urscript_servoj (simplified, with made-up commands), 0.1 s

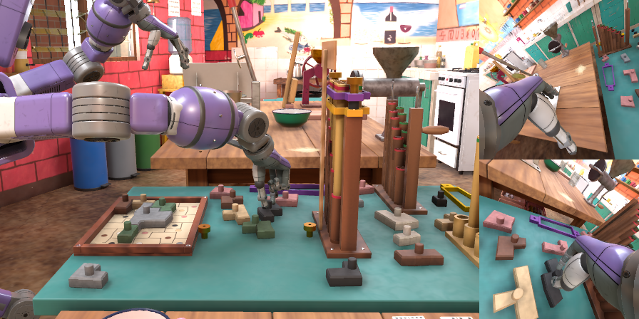R joints -39 124 66 69 114 -45 -21, 671 -352 796, 0 0 -100, 90 43 0, 7, tips 15 31 124, 15 63 125, 7 44 74, -10 40 66. L joints 142 16 -52 82 61 -115 52, 580 49 1094, 0 0 -100, -100 0 0, 96, tips 15 12 123, 21 -106 124, 4 -106 125, -13 -107 122. Torso joints 231. Base. Camera 137 -1226 1128, 45 86 -22, 88 -47 -1
right: servoj([-0.6774, 2.1716, 1.1481, 1.2015, 1.9932, -0.7849, -0.3617])
right: rq_move(235)
right: set_thumb([0.015, 0.031, 0.124])
right: set_index([0.015, 0.063, 0.125])
right: set_middle([0.007, 0.044, 0.074])
right: set_ring([-0.010, 0.040, 0.066])
left: servoj([2.4777, 0.2847, -0.9067, 1.4376, 1.0686, -2.0105, 0.9067])
left: rq_move(0)
left: set_thumb([0.015, 0.012, 0.123])
left: set_index([0.021, -0.106, 0.124])
left: set_middle([0.004, -0.106, 0.125])
left: set_ring([-0.013, -0.107, 0.122])
set_torso([0.231])
set_base([0.000, 0.000, 0.0000])

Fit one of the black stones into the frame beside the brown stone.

right: rq_move(250)
right: set_thumb([0.015, 0.035, 0.124])
right: set_index([0.016, 0.058, 0.126])
right: set_middle([0.007, 0.043, 0.074])
right: set_ring([-0.010, 0.040, 0.065])
set_base([0.000, 0.000, 0.0001])
